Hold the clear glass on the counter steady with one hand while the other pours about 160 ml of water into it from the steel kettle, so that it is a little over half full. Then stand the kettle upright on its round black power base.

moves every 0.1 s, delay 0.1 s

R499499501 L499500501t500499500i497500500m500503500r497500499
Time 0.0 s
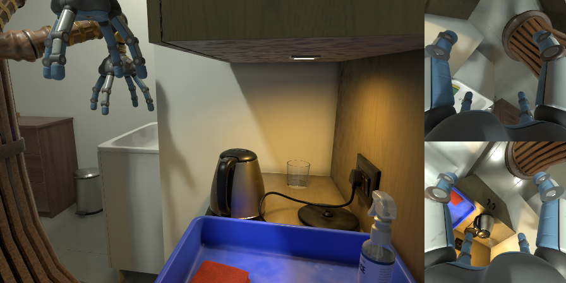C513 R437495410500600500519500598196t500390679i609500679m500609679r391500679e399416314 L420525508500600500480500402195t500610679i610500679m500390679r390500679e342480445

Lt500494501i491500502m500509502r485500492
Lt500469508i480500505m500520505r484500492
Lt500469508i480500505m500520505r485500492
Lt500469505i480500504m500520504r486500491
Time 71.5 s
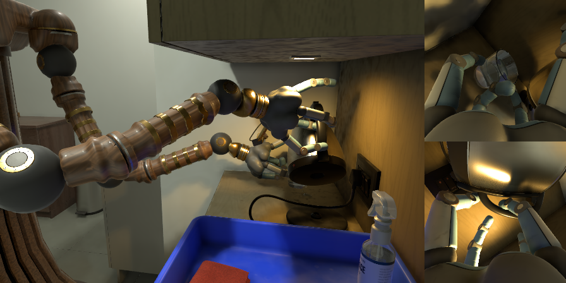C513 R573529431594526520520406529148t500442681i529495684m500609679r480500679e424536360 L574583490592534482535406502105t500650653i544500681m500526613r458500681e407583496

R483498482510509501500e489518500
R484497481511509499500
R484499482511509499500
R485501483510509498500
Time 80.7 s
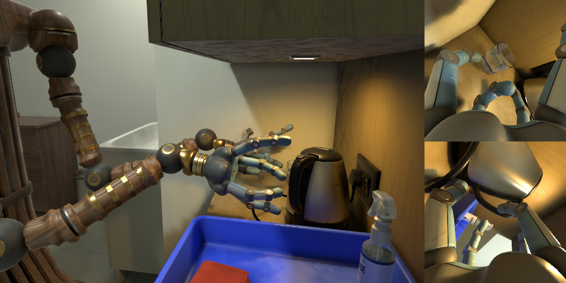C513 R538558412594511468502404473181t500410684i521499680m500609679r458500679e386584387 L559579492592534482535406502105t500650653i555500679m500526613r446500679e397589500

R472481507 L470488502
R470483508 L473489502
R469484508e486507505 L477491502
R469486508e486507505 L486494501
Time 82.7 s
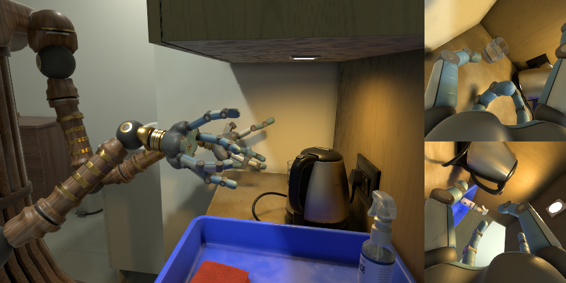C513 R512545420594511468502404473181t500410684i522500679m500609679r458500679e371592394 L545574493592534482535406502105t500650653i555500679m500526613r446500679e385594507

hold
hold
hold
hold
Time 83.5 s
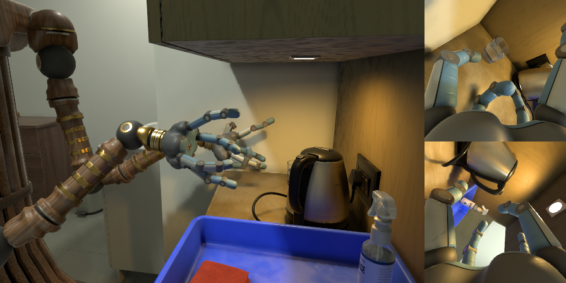C513 R512545420594511468502404473181t500410684i522500679m500609679r458500679e371592394 L545574494592534482535406502105t500650653i555500679m500526613r446500679e385594507

hold
hold
hold
hold
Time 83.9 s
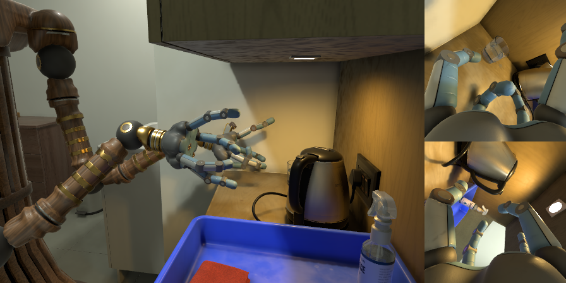C513 R512545420594511468502404473181t500410684i522500679m500609679r458500679e371592394 L545574493592534482535406502105t500650653i555500679m500526613r446500679e385594507

done
